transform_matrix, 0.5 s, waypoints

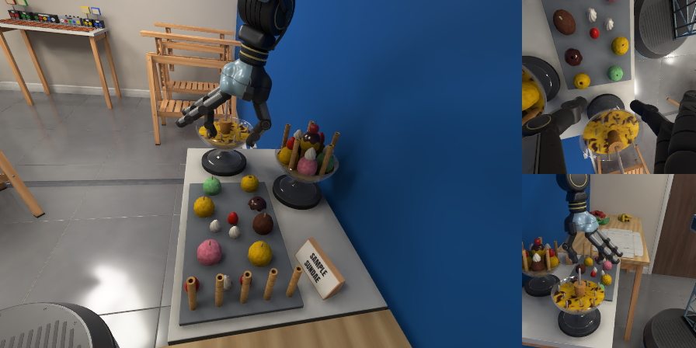R 726 86 181, -16 7 -98, -88 43 18, 74, tips 0 -50 176, 30 122 160, 0 48 178, -30 123 159. Camera 508 -415 462, 44 68 -59, 88 -46 12
matrix: -0.439 -0.884 -0.162 0.726 -0.898 0.433 0.075 0.086 0.004 0.179 -0.984 0.181; gripper: 0.074; thumb: 0.000 -0.050 0.176; index: 0.030 0.122 0.160; middle: 0.000 0.048 0.178; ring: -0.030 0.123 0.159

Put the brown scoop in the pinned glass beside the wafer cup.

matrix: -0.491 -0.860 -0.137 0.742 -0.871 0.486 0.074 -0.095 0.004 0.156 -0.988 0.096; gripper: 0.077; thumb: 0.000 -0.051 0.176; index: 0.030 0.126 0.156; middle: 0.000 0.049 0.178; ring: -0.030 0.126 0.156
